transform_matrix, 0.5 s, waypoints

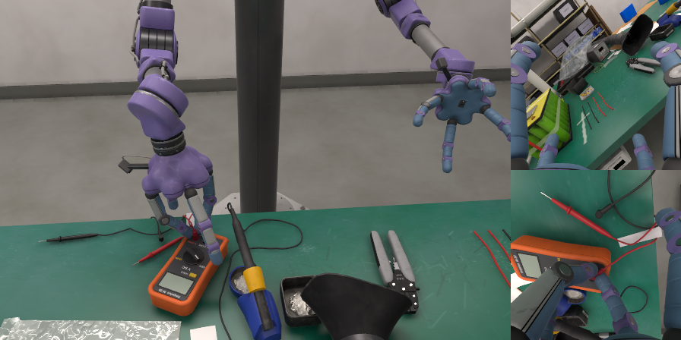R 675 -322 63, 19 11 -98, -27 96 5, 0, tips 0 -9 179, 115 0 177, -1 11 179, -115 0 177. L 626 316 156, 89 -46 -7, -45 -88 13, 195, tips 0 110 179, 110 0 179, 0 -110 179, -110 0 179. Camera 1329 -363 723, -76 20 -62, 25 97 0
right matrix: -0.944 -0.268 0.193 0.675 -0.251 0.962 0.109 -0.322 -0.215 0.054 -0.975 0.063; gripper: 0.000; thumb: 0.000 -0.009 0.179; index: 0.115 0.000 0.177; middle: -0.001 0.011 0.179; ring: -0.115 0.000 0.177
left matrix: 0.121 -0.449 0.885 0.626 0.082 -0.884 -0.459 0.316 0.989 0.129 -0.070 0.156; gripper: 0.195; thumb: 0.000 0.110 0.179; index: 0.110 0.000 0.179; middle: 0.000 -0.110 0.179; ring: -0.110 0.000 0.179

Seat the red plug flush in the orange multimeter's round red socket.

right matrix: -0.944 -0.268 0.194 0.675 -0.251 0.962 0.108 -0.322 -0.215 0.053 -0.975 0.060; thumb: -0.001 0.013 0.164; middle: 0.000 -0.021 0.156
left matrix: 0.121 -0.449 0.885 0.626 0.082 -0.884 -0.459 0.316 0.989 0.128 -0.071 0.156
